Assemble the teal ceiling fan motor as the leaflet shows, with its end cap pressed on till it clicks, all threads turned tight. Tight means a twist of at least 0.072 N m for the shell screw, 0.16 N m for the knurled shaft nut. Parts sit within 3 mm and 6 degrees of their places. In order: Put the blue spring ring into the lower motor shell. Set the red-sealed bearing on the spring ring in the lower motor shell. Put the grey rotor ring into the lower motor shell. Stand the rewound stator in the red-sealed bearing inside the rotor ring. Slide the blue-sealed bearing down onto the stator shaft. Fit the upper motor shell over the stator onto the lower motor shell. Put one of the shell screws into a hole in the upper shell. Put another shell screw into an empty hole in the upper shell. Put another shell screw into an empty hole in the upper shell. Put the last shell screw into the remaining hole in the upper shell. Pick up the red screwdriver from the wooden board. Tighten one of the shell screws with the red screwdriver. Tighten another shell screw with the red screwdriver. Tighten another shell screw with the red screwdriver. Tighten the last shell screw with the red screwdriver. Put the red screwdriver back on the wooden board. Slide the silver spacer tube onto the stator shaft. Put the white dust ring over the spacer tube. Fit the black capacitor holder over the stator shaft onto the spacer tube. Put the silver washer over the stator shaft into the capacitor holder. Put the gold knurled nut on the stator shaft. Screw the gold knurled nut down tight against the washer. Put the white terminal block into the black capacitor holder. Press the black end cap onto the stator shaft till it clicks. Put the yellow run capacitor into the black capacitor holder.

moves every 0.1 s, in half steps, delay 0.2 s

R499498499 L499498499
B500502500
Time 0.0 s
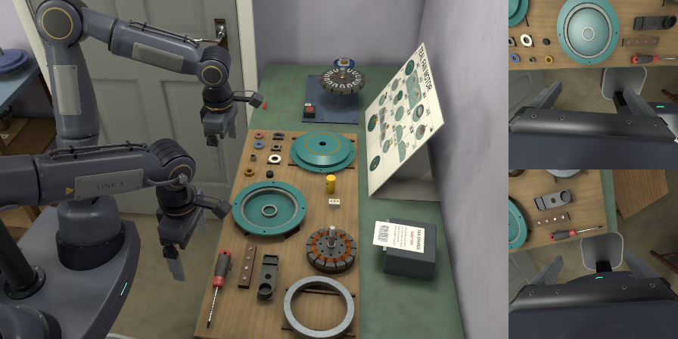C541 R457685398500600500473500404110e397598356 L471683474500600500473500404110e397597478

B500509501
R497500500 B500519503
L497500503 B500529505
B500537506
B500544507
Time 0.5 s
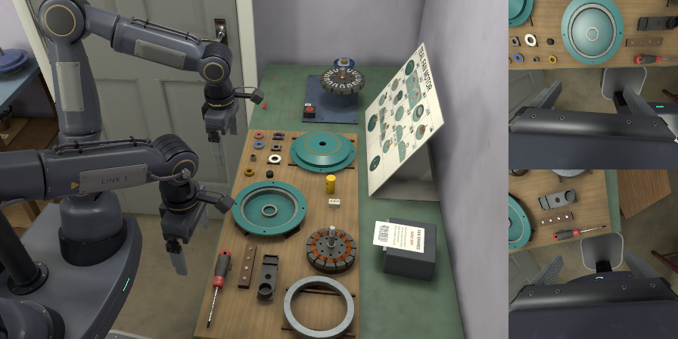C541 R458685403500600500474500403110e398598360 L472683479500600500474500403110e398597482

B500553508
B500558509
B499564510
B499567511
B499569511
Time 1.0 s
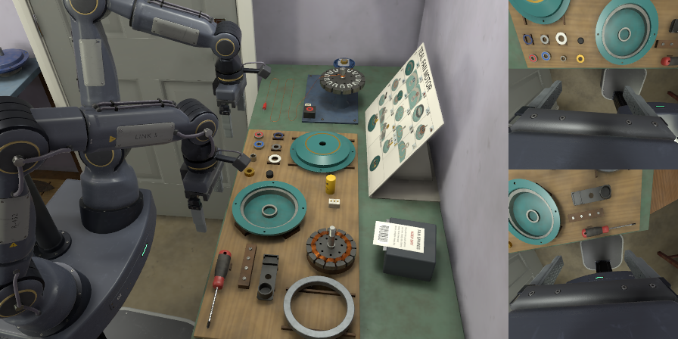C541 R465685431500600500477500403110e406598384 L476683508500600500477500403110e402597506

B500572511
B500574511
B500571511
B499568511
B499565511
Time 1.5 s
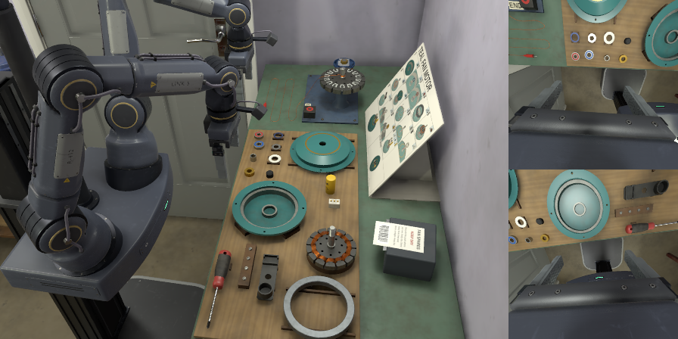C541 R474686472500600500481500402110e416598422 L481683549500600500481500402110e407597544

B500560510
B500554509
B500547507
B500541506
R496498498 B500533505
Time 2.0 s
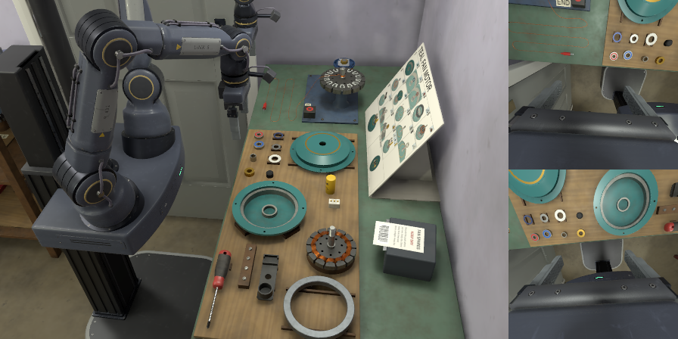C541 R479686506500600500484500401110e423598456 L484683583500600500484500401110e410597577

B500523504
B500513502
hold
hold
hold
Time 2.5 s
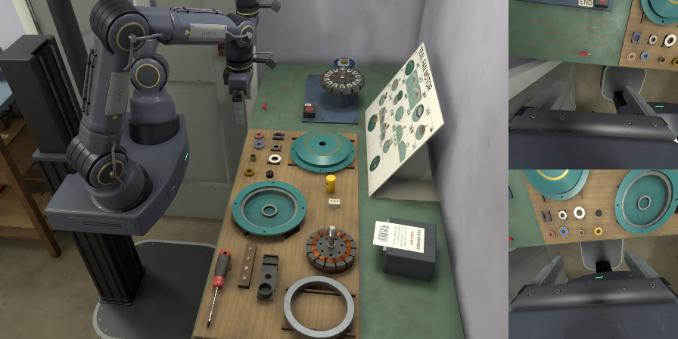C541 R481685521500600500486500401110e426598471 L485683598500600500486500401110e412597593

hold
hold
hold
hold
R505496476500500500478 L506516480500500500460
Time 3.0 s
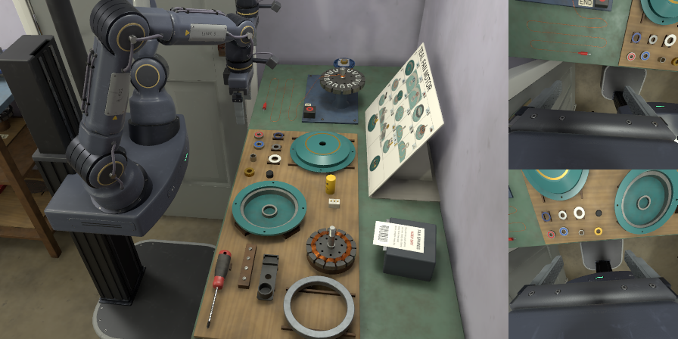C541 R481685521500600500485500401110e427598472 L485683598500600500486500401110e412597593

R512496452 L515536461500500500460
R524508421 L525554440500500500460
R531520402 L531564429
R534528390 L536572422
R532526392 L534572423501500499460
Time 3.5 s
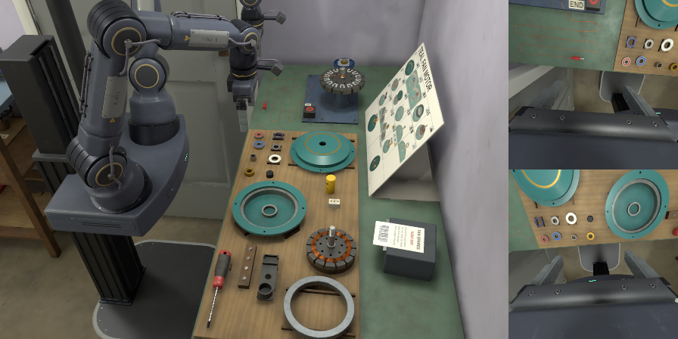C541 R485687509500600500486500401110e426598467 L489692589499600500486500401106e418597593

R532526389 L534572423500502497465
R532526392 L533570424
R534528390 L534572423499500499500
R535528389 L534576426
R534526393 L527578444
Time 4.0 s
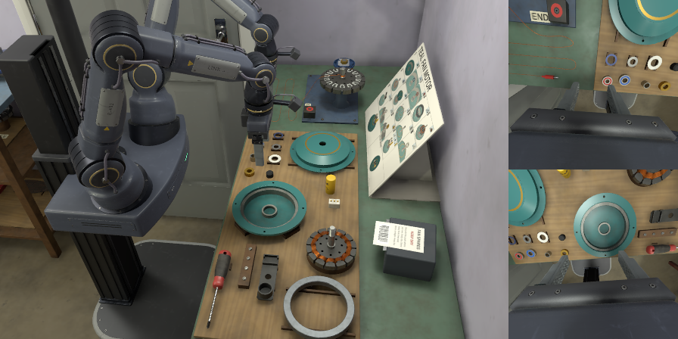C541 R494694481499600500486500401088e428599456 L498711569500600500485500401050e439602590

R532526392 L516580462
R534528390 L507570482
R532528395 L500550494
R532526395 L497526500
R534526393
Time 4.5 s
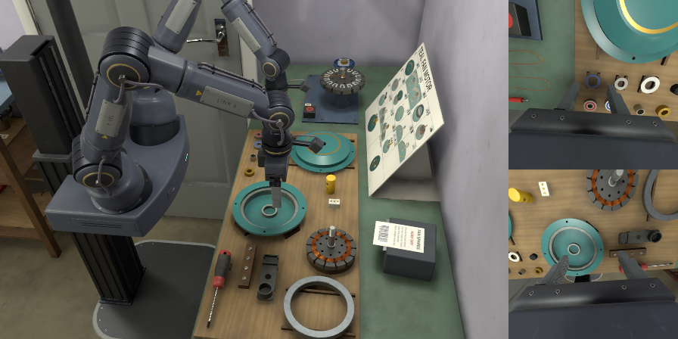C541 R503702452499600500486500401088e434604447 L504731558500600500485500401050e459611583

R535528392
R534528390
R535526392
R533526396500502497500
R532530395
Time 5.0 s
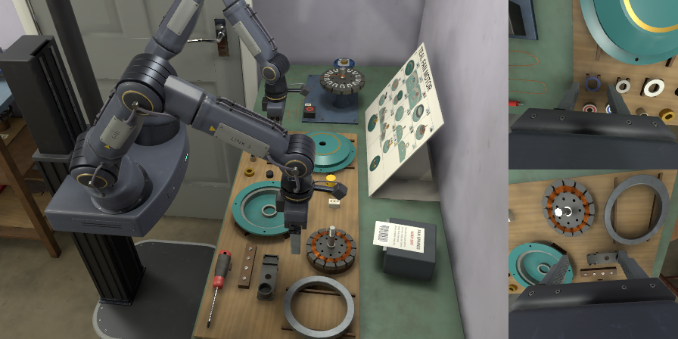C541 R512709424499600500486500401088e443612438 L504733558500600500485500401050e461613582

R531536399
R526554420
R518570444
R508568470
R502552490
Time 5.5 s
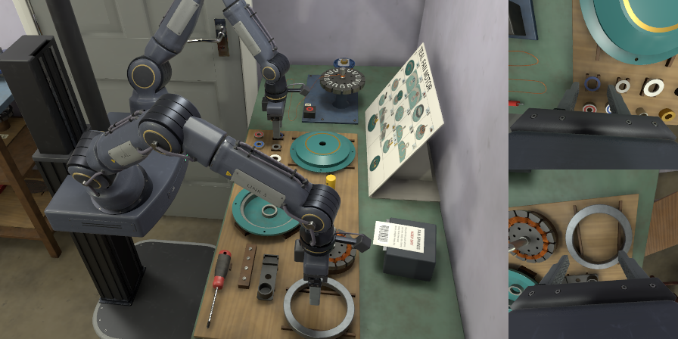C541 R520720399500600501485501401088e453627427 L504733558500600500485500401050e461612582

R500528500
hold
hold
hold
hold
hold
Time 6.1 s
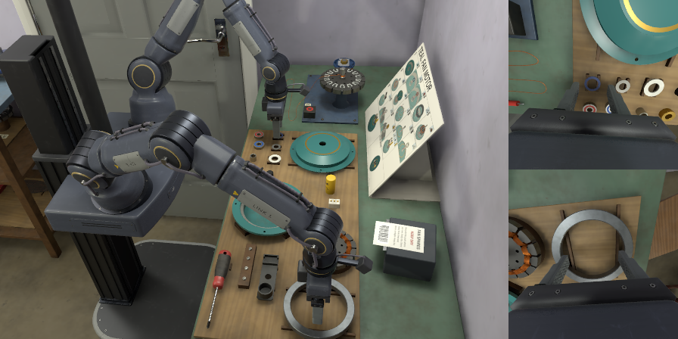C541 R521730397500600500485500401088e456635425 L504733558500600500485500401050e461612582

R496496501
hold
hold
R499498501
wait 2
L499508501
L497516503
L497520503
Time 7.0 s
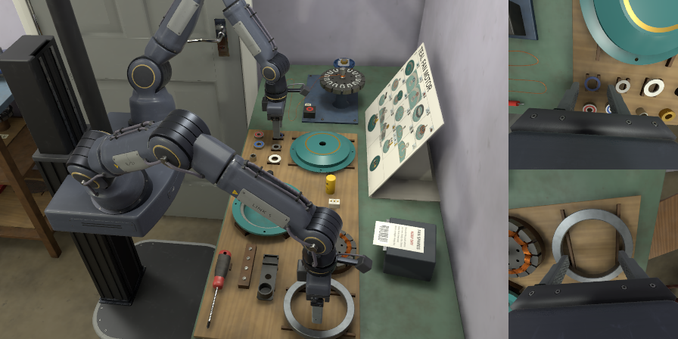C541 R521729397500600500485500401088e456634425 L504733558500600500485500401050e461612582

L499516501
hold
hold
hold
L499500501500500500476
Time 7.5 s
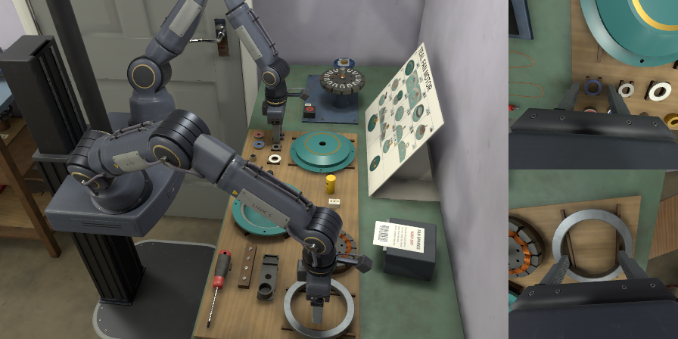C541 R521729397500600500485500401088e456634425 L504737558500600500485500401050e464614581

hold
hold
hold
hold
L499498499
hold
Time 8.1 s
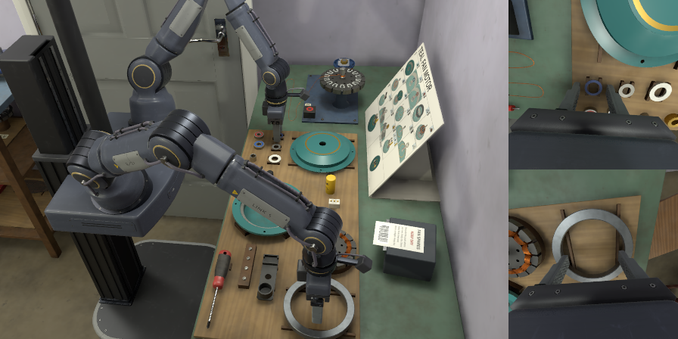C541 R521729397500600500485500401088e456634425 L504737558500600500485500401039e464615581

hold
hold
hold
L497474500
L496450493
L494440464
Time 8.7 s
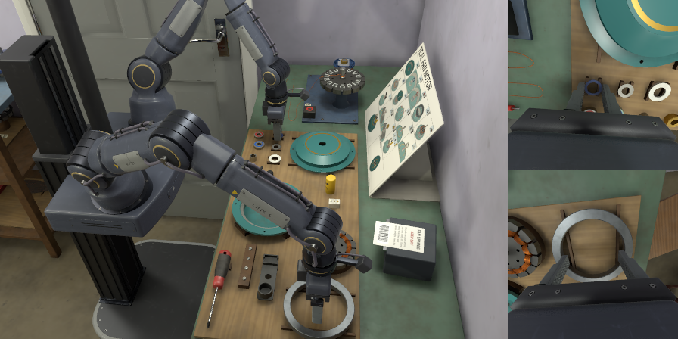C541 R521729397500600500485500401088e456634425 L504737558500600500485500401030e464615581

L493446435
L491468412
L488486398
L487498394
L488500395
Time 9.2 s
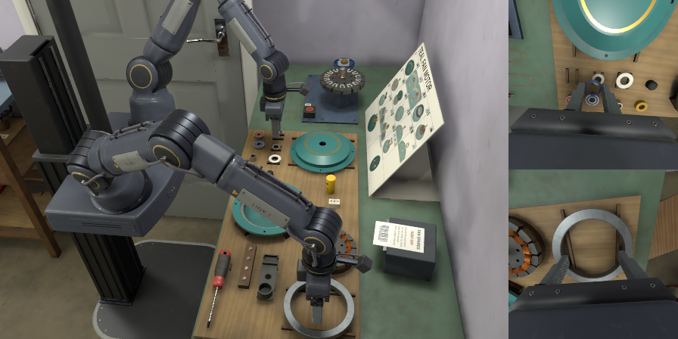C541 R521729397500600500485500401088e456634425 L502725543500600500485500401030e459609577

L487500396
L487498394
L488498395e518518438
L488498395
L488498395
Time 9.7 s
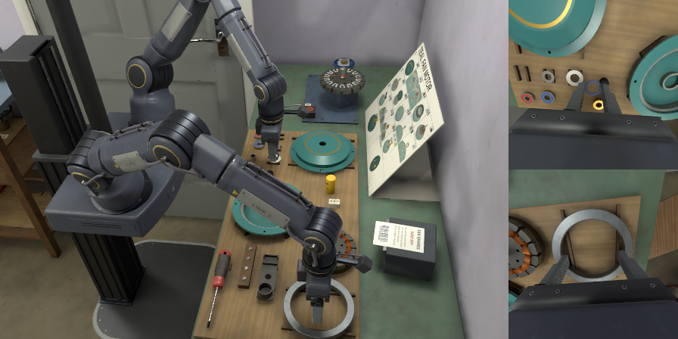C541 R521729397500600500485500401088e456634425 L499725515500600500485500401030e463611560

L487498396
L488498398
L488502395
L489510405
L490522423
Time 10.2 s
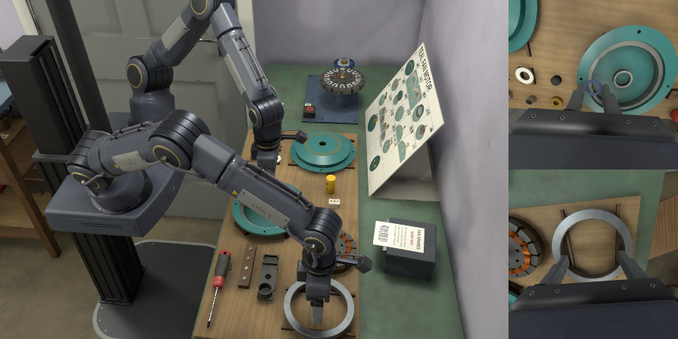C541 R521729397500600500485500401088e456634425 L496725487500600500485500401030e465617542

L493532455
L496534484
L500522500
L500508503
hold
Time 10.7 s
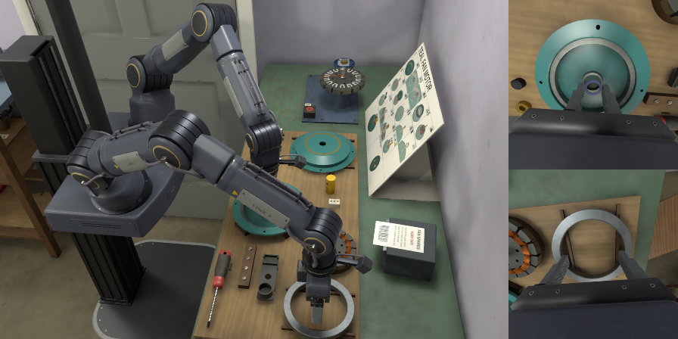C541 R521729397500600500485500401088e456634425 L495732473500600500485500401030e466625529

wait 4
L498498504
hold
hold
hold
L499504501
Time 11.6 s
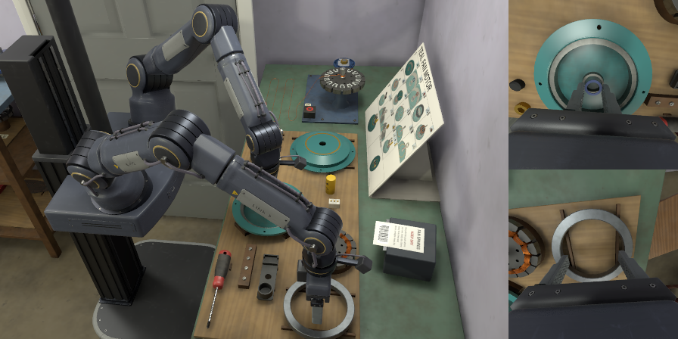C541 R521729397500600500485500401088e456634425 L495732474500600500485500401030e466625529

L497508503
L497512503
L499512501
L500508503
hold
hold
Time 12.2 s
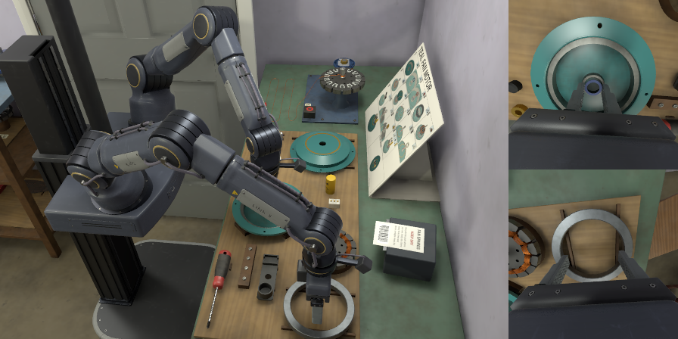C541 R521729397500600500485500401088e456634425 L495735474500600500485500401030e467626528

hold
L499498501500502500510
L499498501500502500508
L499498501500500500500
hold
L497496503
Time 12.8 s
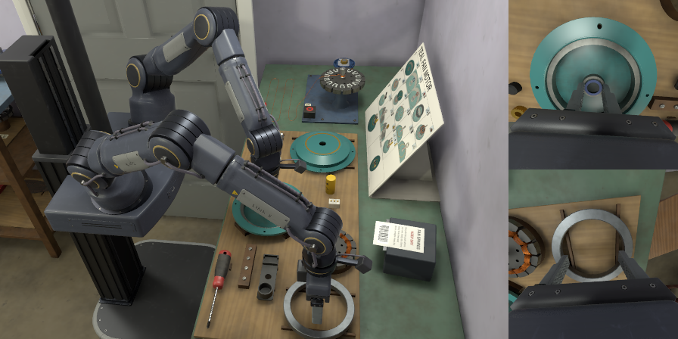C541 R521729397500600500485500401088e456634425 L495735474500600500484500401030e467626528

L497474503
L497450508500500500512
L496438531500494500500
L493444562500486500500
L492466588500478500500e487456568
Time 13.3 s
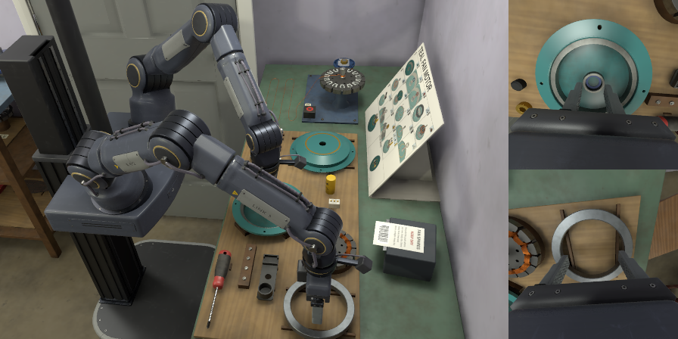C541 R521729397500600500485500401088e456634425 L495730474500600500485500401038e466624530

L489492602500472500500
L490508609500470500500
L489510607500472500500
L489512607500472500500
L489512610500472500500
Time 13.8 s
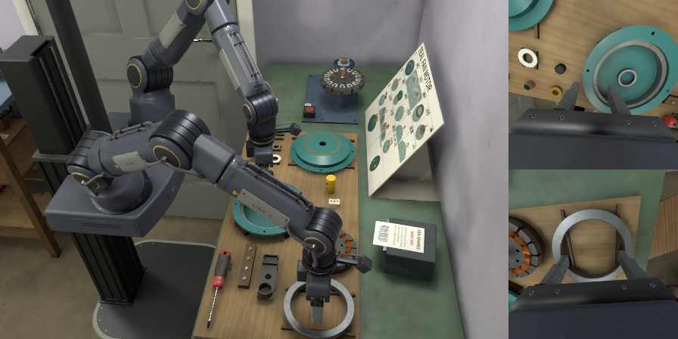C541 R521729397500600500485500401088e456634425 L493724496500600500505500400050e461613546

L489512607500472500500
L489512607501474501500
L489512607501472501500
L489510607500472500500
L490510609500472500500
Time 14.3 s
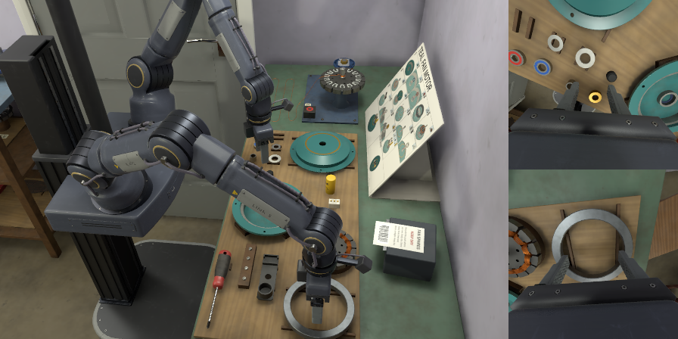C541 R521729397500600500485500401088e456634425 L491727524500600500529500404050e457607560

L491510606500474500500
L491512600500476500500
L491510589501478499500
L493512565503482500500
L493514542501488501500
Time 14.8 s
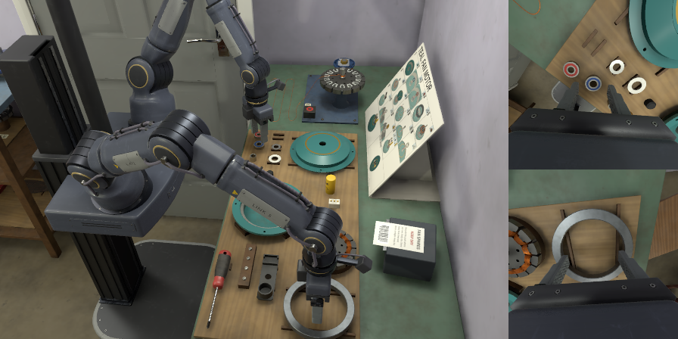C541 R521729397500600500485500401088e456634425 L489730551500600499551500414050e453605573

L497510520
hold
hold
hold
hold
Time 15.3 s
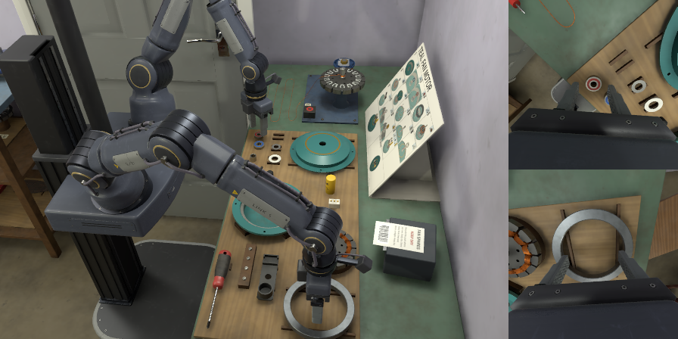C541 R521729397500600500485500401088e456634425 L488733561499600500559500419050e454606577

hold
L499500499
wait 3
L499510501
L499520501500500497500
L499524501
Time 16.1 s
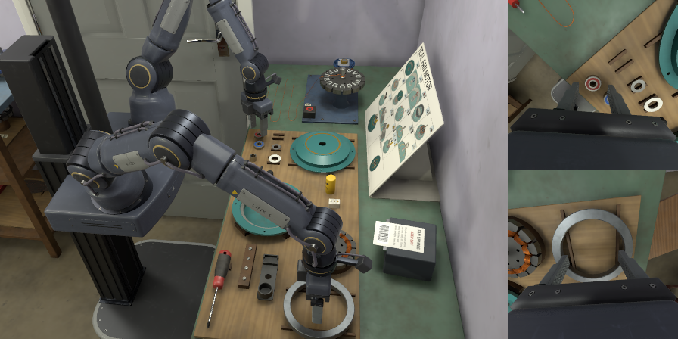C541 R521729397500600500485500401088e456634425 L488733561499600500559500419050e454606577

L497518500
L497510500
hold
hold
L499498501500500500460
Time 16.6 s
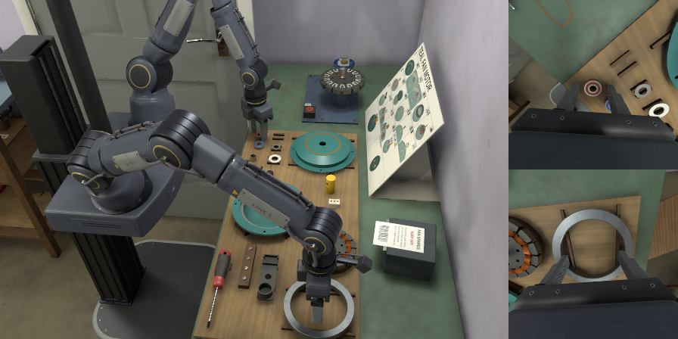C541 R521729397500600500485500401088e456634425 L488738561500600500559500419050e458608575

L499498501500500500460
L499500501500500500460
hold
L499500501500500500460
L499498501500500500468
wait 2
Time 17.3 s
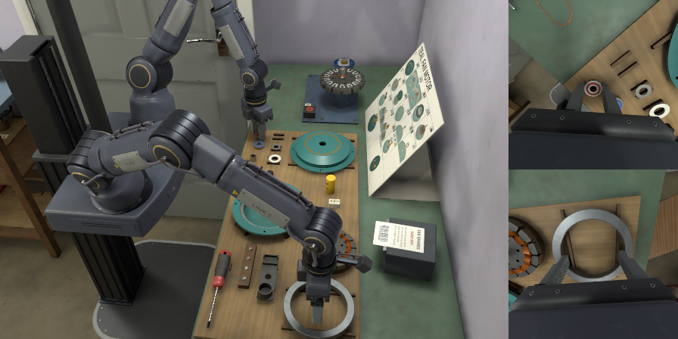C541 R521729397500600500485500401088e456634425 L488738561500600500559500419031e458608575

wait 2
L499474499
L499450490
L501440463500508500500
L504448435500518500500e476484492
L506468411500524500500
L508488398500526500500
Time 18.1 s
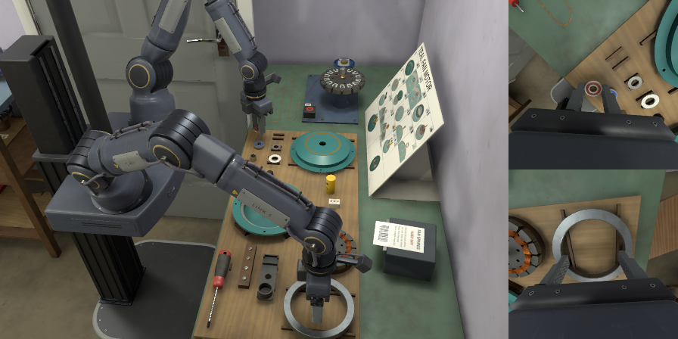C541 R520729397500600500485500401088e456634425 L488730557500600500557500418031e451604576

L508500393499528501500
L508500393499528501500
L508500393499528499500
L505500393499528499500
L507500391499528499500
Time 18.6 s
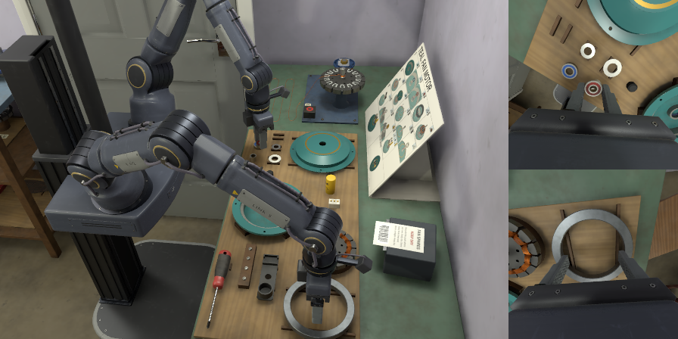C541 R521729397500600500485500401088e456634425 L490726531500600500536501407031e455605564

L508500393500528500500
L508500393500528500500
L508500393497528500500
L508498396497528500500
L508498398499528499500
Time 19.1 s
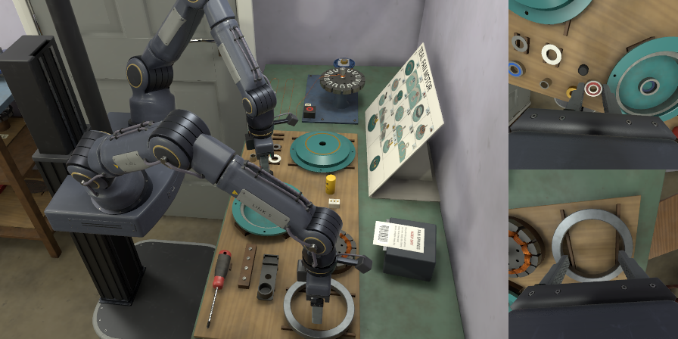C541 R521729397500600500485500401088e456634425 L492726503500600501511501401031e461612548

L506504405499526499500
L506510417500524500500e519546451
L504522449500514500500
L501530477
L499522496
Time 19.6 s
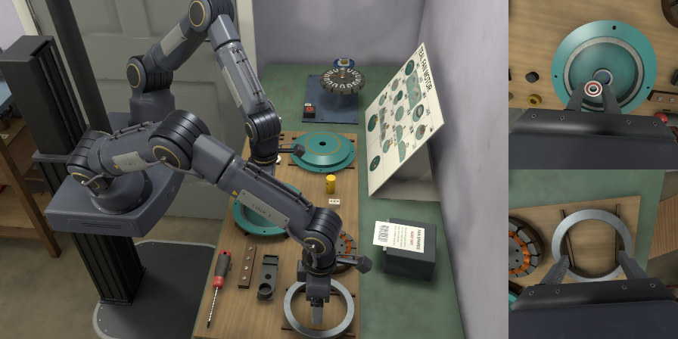C541 R521729397500600500485500401088e456634425 L494727477500600500487500401031e465622532

hold
L500500503
hold
hold
hold
hold
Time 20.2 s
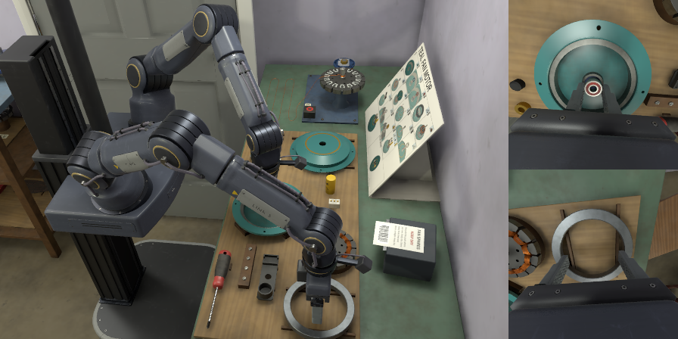C541 R521729397500600500485500401088e456634425 L495732473500600500485500401031e467625529

L498498504
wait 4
L499502501
L497506503
L497510503
L497510503
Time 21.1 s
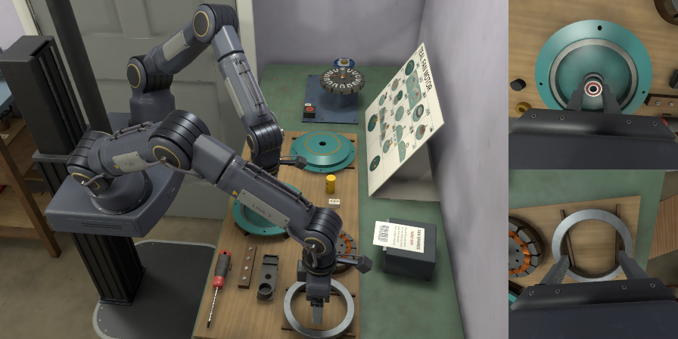C541 R521729397500600500485500401088e456634425 L495732474500600500485500401031e467625529

L499510501
L499508501
L499504501
L499498501
hold
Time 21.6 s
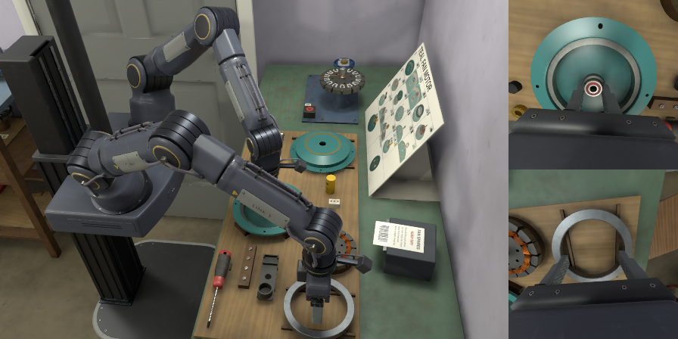C541 R521729397500600500485500401088e456634425 L495735474500600500485500401031e467627528

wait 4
R498514504 L499498501499500499510
R500528506500500500522 L499498501499500499508
R498534504
R500526503
R499514501
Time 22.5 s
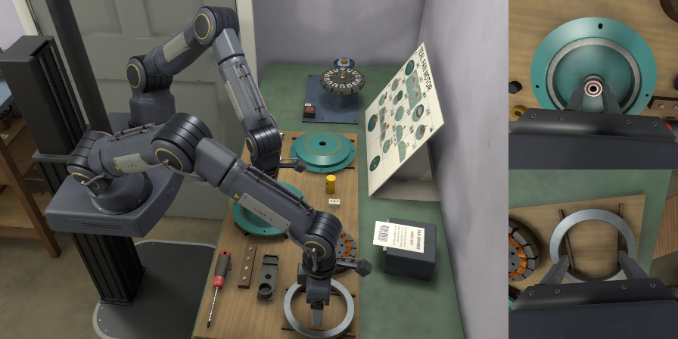C541 R521733397500600500485500401088e457636425 L495735474500600500485500401032e467627528

hold
R499500501
hold
L499490501
L500484500500500500473
L500486500
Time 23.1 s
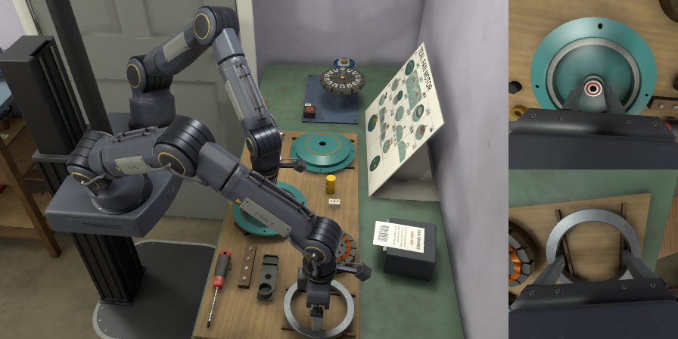C541 R521736397500600501485501401104e458638424 L495735474500600500485500401039e467626529

hold
hold
hold
hold
hold
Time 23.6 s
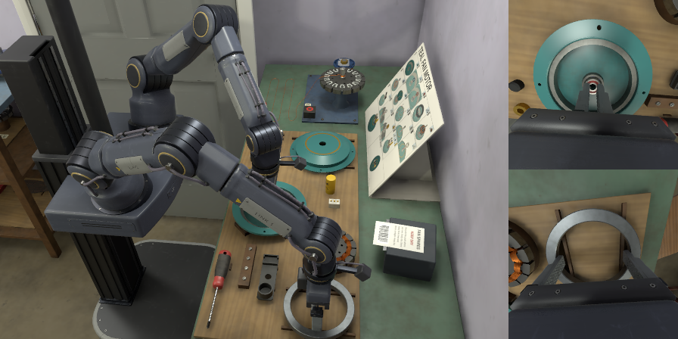C541 R521736397500600501485501401104e458638424 L495733474500600500485500401012e467626529

L499506501
L499512501
L500516503
L500520503
L498524504
L498528504
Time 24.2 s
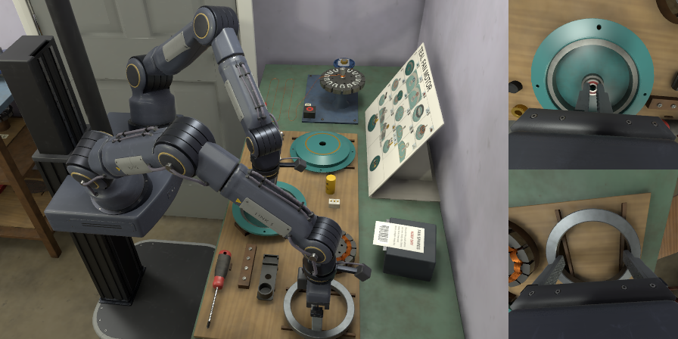C541 R521736397500600501485501401104e458638424 L495734473501600500485500401012e467626529

L498530504
L498534504
L498536504
hold
hold
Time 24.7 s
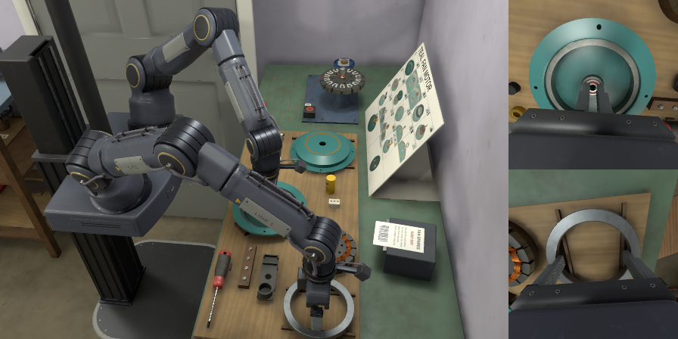C541 R521736397500600500485500401104e458639424 L495735473501600500485500401012e468627528

R499472501 L498510504
R499442501 L498484507500500500540
R501402501 L497452523
R497382508 L491428542
R488384531 L488448575
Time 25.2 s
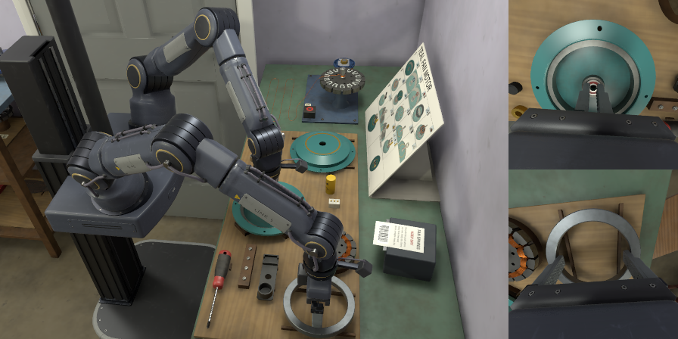C541 R521730397500600501485501401104e457636425 L495734474500600500485500401012e467627528

R479406556 L486484599
R470442584 L489504613
R464472601 L488506611
R461490612 L486508613
R462494611 L488506609
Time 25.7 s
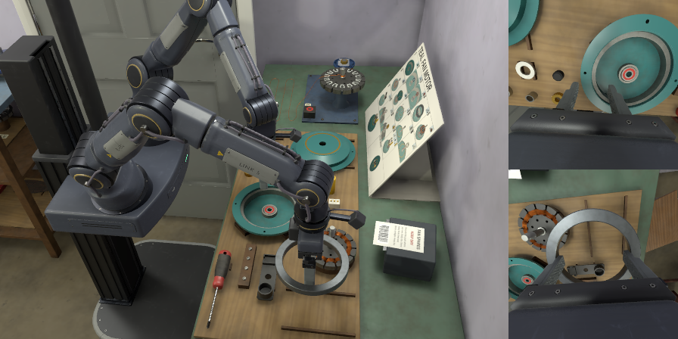C541 R516709410500600500485500401104e448620431 L493726496500600500485500401052e463615544

R461496612 L488506611500500500500
R461496612 L488506611e488486575
R459496611 L486506613
R459496611 L488506609
R459496611 L488506603
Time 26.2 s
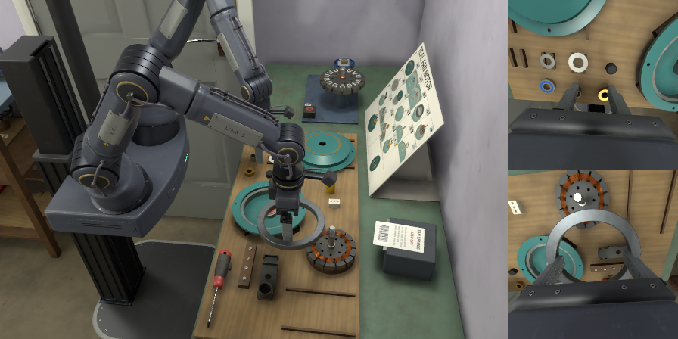C541 R507708439500600500485500401104e440609441 L490728525500600499485499401052e460609563

R459498611 L489508593
R462512602 L491516563
R467532595 L495526535
R476560565 L498520513
R485578536
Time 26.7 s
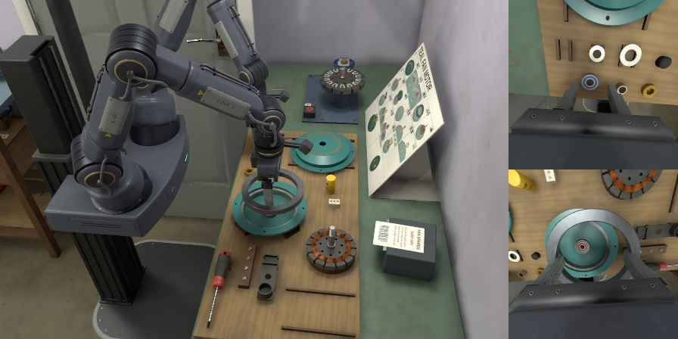C541 R497711467500600500484500401104e436604451 L488731547500600499485499401052e455607577

R493570510
R496550501 L497498500
R499524499
R499504499500498500500
hold
